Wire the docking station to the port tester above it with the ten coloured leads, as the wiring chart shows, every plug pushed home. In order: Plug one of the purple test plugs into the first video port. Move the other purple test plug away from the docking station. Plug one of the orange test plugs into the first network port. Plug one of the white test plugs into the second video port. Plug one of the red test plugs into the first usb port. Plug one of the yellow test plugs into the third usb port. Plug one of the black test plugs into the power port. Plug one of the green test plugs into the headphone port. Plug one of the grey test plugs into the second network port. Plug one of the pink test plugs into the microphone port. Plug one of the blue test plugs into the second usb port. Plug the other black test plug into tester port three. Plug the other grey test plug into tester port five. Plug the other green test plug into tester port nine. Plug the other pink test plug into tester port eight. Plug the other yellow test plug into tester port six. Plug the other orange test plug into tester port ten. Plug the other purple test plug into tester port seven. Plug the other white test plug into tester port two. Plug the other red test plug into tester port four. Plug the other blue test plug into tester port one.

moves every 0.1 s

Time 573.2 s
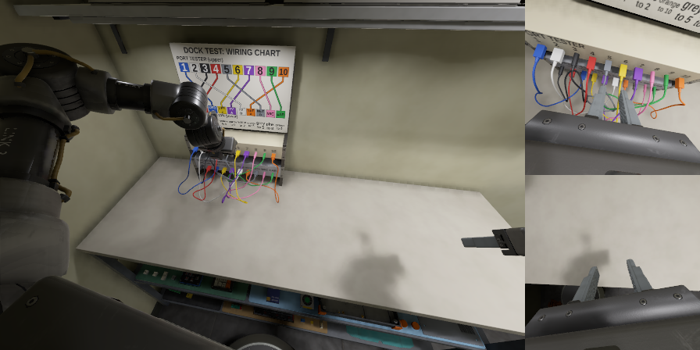C543 R626603301498590543600500505050e655533218 L468605391510579560599500483024e405526337

hold
hold
hold
L495498494500503500506
L488496487498505500528
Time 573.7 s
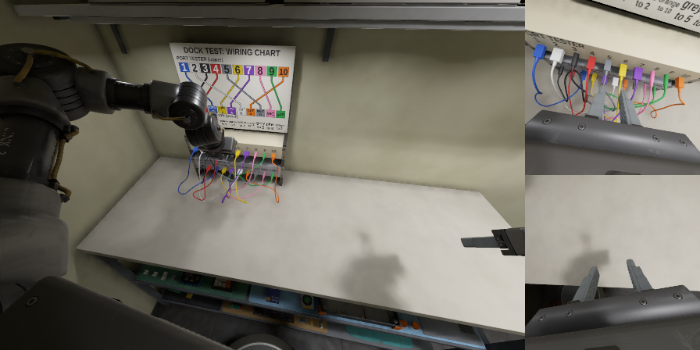C543 R625603301498590543600500505050e655533218 L467605390511579560598500481028e404526337

L477494477496510501500
L467494468494514502528
L457493459493518502500
L452494454492520503500e436510454
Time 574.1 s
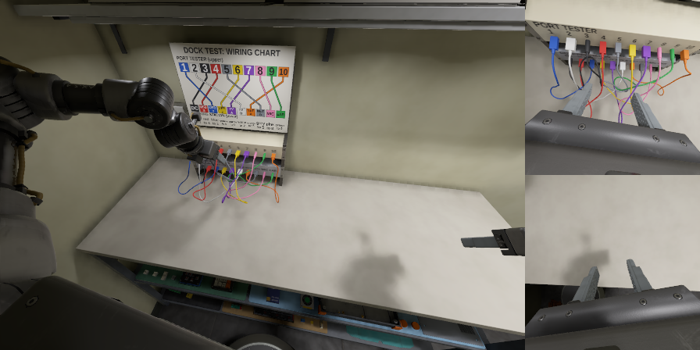C543 R626603301498590543600500505050e655533218 L454602378520584551593500464070e384527326

L454495454492520503500e444512453
L462496460493517503500
L472497471495513503500
L483498482496508503500
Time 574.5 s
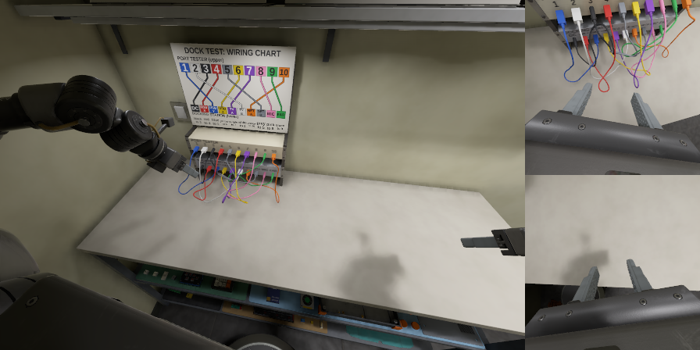C543 R626603301498590544600500505050e656533219 L438600362527588538582500442070e365533310

L492499492498504502500
hold
hold
L500500500499500500500
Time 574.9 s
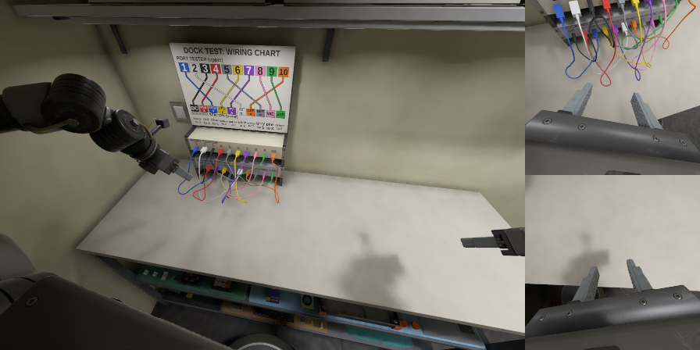C543 R626603301498590543600500505050e655533218 L436600360527589536579500439070e363534307

hold
hold
hold
hold
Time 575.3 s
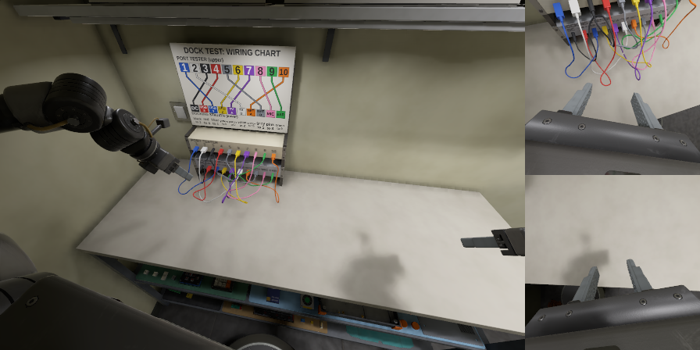C543 R626603301498590543600500505050e656533218 L436600360527590535579500439070e364534308

hold
hold
hold
hold
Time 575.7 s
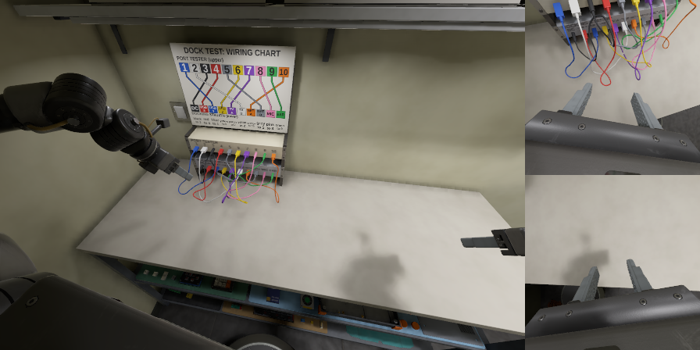C543 R626603301498590543600500505050e656533218 L436600360527590535579500439070e364534308

done
